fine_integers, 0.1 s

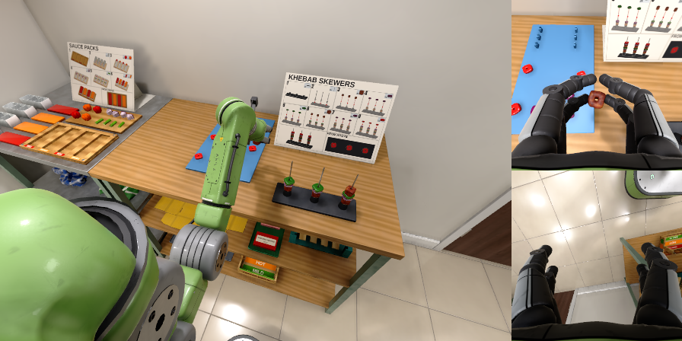R 369 -438 759, 0 0 -100, 0 100 0, 126, tips 18 -74 147, 18 74 147, -18 74 147, -18 -74 147. L 653 329 1026, 70 13 -70, 18 -98 0, 3, tips 18 11 144, 18 -8 144, -18 -18 146, -18 18 146. Base. Head 29 46. Camera 104 38 1488, 61 33 -72, 48 -88 0
36899,-43796,75938,-4,-31392,-12,12610,1842,-7384,14667,1842,7370,14671,-1842,7370,14671,-1842,-7366,14673,65304,32864,102574,-28212,-2544,-11798,279,1844,1057,14427,1842,-822,14358,-1842,-1823,14644,-1842,1838,14635,0,0,0,4980,8006

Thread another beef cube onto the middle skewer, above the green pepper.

36900,-43794,75941,-3,-31397,-9,12610,1842,-7381,14668,1842,7362,14674,-1842,7362,14674,-1842,-7362,14674,63510,27032,104450,-28682,-1274,-11832,245,1844,1049,14427,1842,-795,14347,-1842,-867,14364,-1842,898,14363,3,19,2,4958,8005
